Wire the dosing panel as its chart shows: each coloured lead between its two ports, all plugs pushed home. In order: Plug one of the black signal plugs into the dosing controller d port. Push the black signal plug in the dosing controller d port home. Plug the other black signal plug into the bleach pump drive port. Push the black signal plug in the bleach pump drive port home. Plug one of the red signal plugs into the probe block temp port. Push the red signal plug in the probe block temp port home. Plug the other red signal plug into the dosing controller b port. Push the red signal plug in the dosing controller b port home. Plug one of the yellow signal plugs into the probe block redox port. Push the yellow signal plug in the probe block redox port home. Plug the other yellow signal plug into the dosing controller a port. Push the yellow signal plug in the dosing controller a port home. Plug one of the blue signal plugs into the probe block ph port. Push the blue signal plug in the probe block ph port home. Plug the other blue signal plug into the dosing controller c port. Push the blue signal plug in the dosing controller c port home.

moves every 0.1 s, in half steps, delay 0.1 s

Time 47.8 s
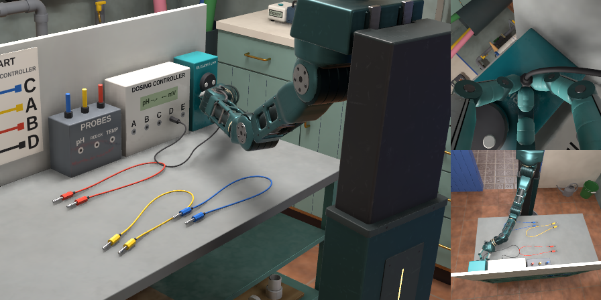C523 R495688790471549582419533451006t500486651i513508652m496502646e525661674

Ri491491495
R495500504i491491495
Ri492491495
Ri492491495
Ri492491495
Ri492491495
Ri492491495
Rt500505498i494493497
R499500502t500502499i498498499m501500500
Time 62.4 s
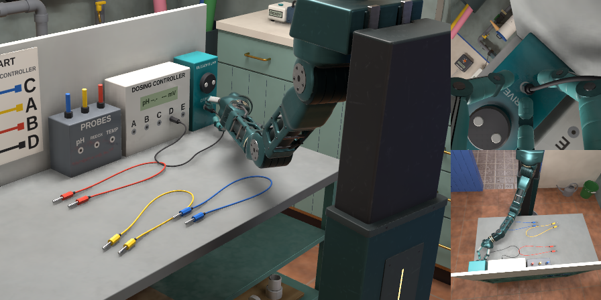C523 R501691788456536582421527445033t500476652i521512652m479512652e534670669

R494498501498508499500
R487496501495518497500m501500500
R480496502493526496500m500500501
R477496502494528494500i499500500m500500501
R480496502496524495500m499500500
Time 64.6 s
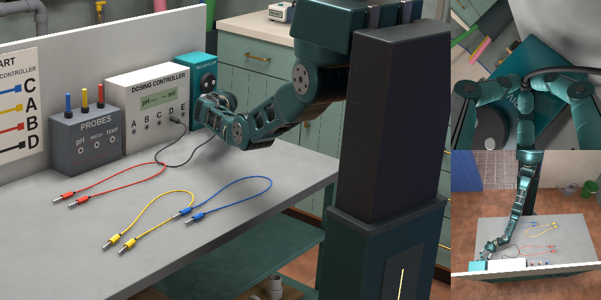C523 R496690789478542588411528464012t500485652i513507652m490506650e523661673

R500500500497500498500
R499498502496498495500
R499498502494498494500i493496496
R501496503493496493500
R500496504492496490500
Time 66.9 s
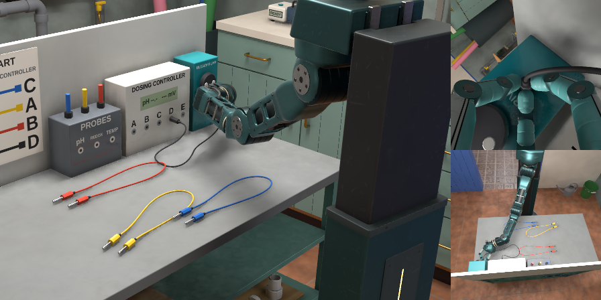C523 R496688789479553582416534457010t500485651i513507651m491505649e522658676

R496504507i491492494
Ri491491494
Ri491491494m503498499
Rt500506497i493493496m502499499
R498502503t500502499i498498499m501499500
R503500499t500499500i501500500m499500500
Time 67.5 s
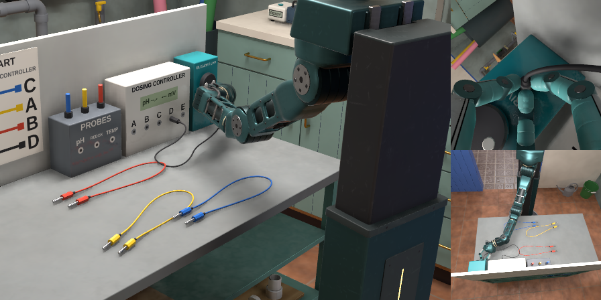C523 R496688789479553582416534457010t500485651i513507651m492505649e522657676

R504498498t500499500i501501500m499501500
R505498496t500498500i501501500m498501500
R509502496504494505500t500498500i502501500m497502500
R515508495510488511500
R519512496514482516500t500495500i505503500m493504502
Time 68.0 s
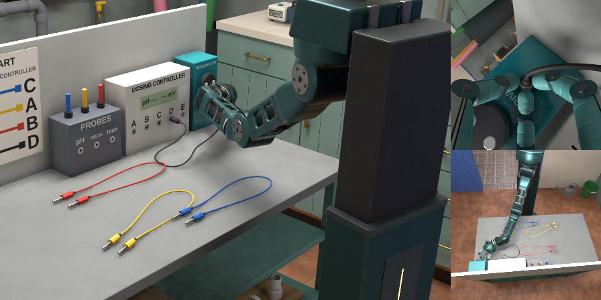C523 R496688789479553582417534457014t500483652i515509652m491505649e524660674

R519512496514478519500t500494501m492505503
R517510496514480519500m492505503
R514508497512484515500i502501501
R508506498507490507500t500499500i502501501m497502501
Rt500499500
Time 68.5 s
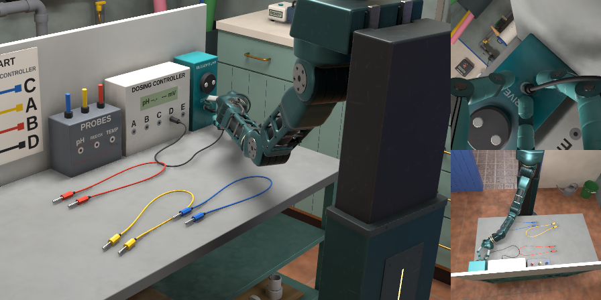C523 R500690788458538582420528446030t500476653i520512652m481511652e533669669

hold
Ri502501500
hold
hold
hold
hold
hold
hold
hold
Ri499500500
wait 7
R498504499
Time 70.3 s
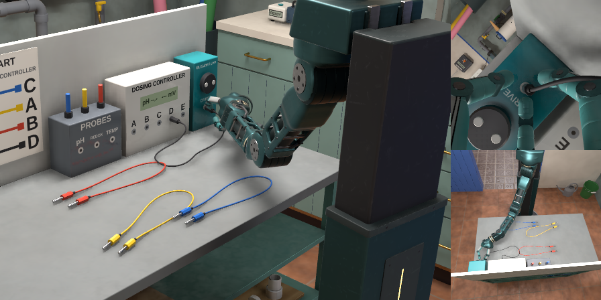C523 R501691788456537582421528445032t500475653i522512652m479512652e534670669

R499508497t500503500i498499500m502499500
R498508499t500505500i496497500m503498500
Rt500505500m504498500
R500500500t500505500i496497500m501499500
Rt500505500i496497500m499501500
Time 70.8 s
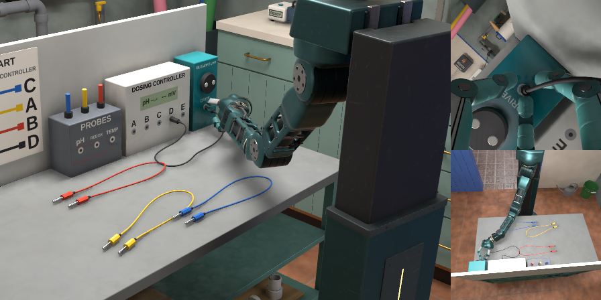C523 R500692788456536582421528445025t500480653i518510653m482511652e534670669

Rt500505500i495497500
Rt500505500i495497500
Rt500505500i495497500
Rt500505500i495497500
Rt500505500i495497500
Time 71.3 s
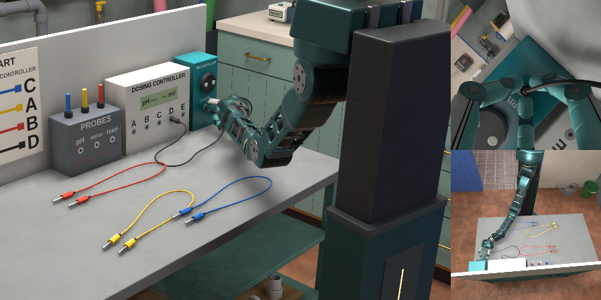C523 R501692788456537582421528445015t500488653i511506653m480511652e534670668

Rt500505500i495497500
Rt500505500i495497499
Rt500506499i494497499
Rt500502499i497499499m501500500
Rt500506497i492495496m507496498
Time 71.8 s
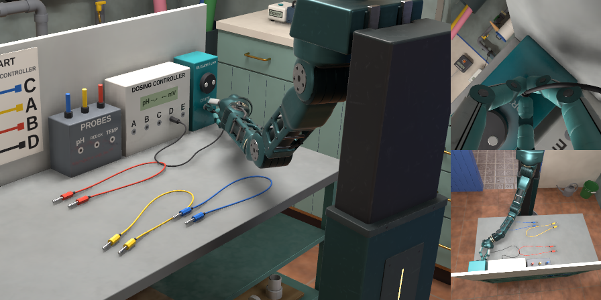C523 R501692788456537582421528445008t500494653i506504654m480512652e534670668

Rt500510495i487492492m513493495
Rt500513493i484491489m516491492
R499494502t500510494i487493491m512493494
R500490504t500510495
R498492506
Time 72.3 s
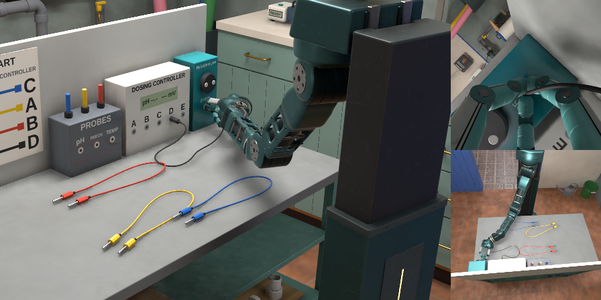C523 R500691788456536582421528445005t500495652i505503653m482511652e534670668

R497498505t500511494i485492491m513492494
R494502506t500512493i484491489m515492493
R490502508t500513492i483490488m516491492
R489502510
R487504509
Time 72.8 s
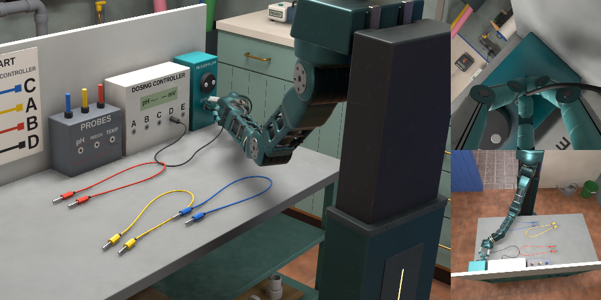C523 R500690788456536582421528445004t500495652i505503652m482510651e533669669

R486504510
R485504512
R484504514
R485504512
R486502510
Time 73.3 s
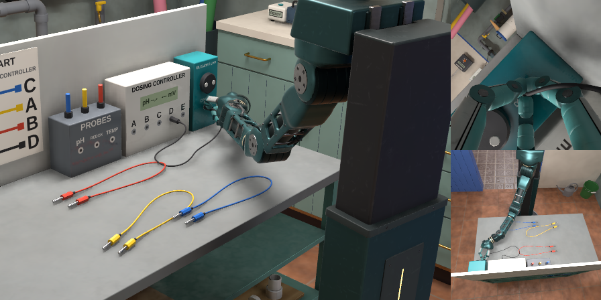C523 R499691789456536582421528445004t500496652i505503652m482510651e532668671

hold
hold
R491502506t500511494i485491490m515492494
R496500502t500503497i493496495m512493497
R497498501t500490500i507504499m504498500
R500498500t500492501i506504500m507496501
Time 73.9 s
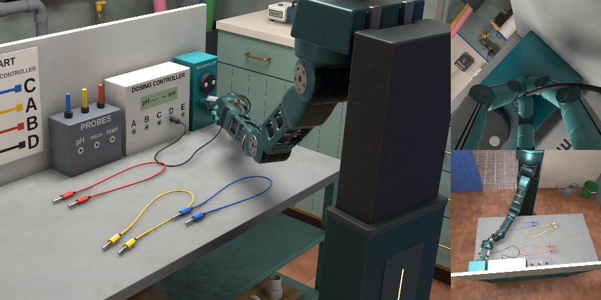C523 R499691789456536582421528445004t500495652i505503652m482510651e533668670

R500496496t500487501i511506501m502499501
R502492489t500487501i514508500m494504501
R501480477t500487500i515509500m489506500
R499462464t500500499i502501500m498501500
R500442452497498498500t500499500i501500501m498501500
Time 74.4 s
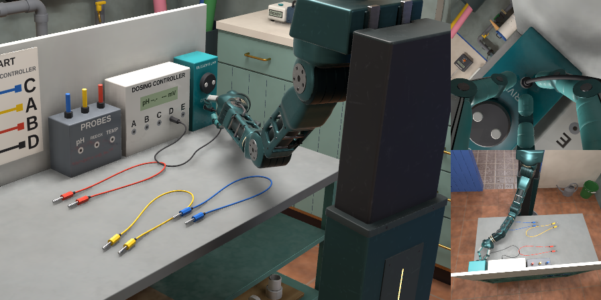C523 R499688787456537582421528445030t500477653i521512652m481511653e533671668

R492430445493494493500i498499500
R463444439488484490500
R430468434484476488500t500499500i499499500
R413486432483472486500t500501500
R412496430481470485500t500501500
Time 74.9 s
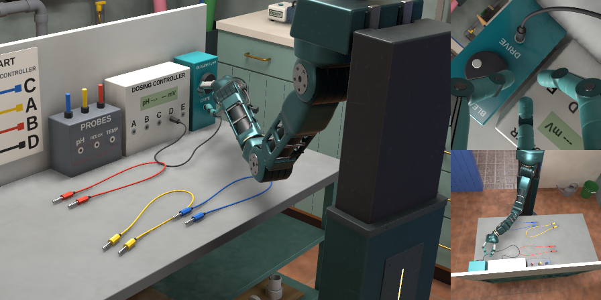C523 R492675772451546574428528436032t500476653i521512653m479512653e532676661

R417502426480468487500
R419506422480468490500
R423508420480468490500
R425512417480466490500
R427514418481466488500
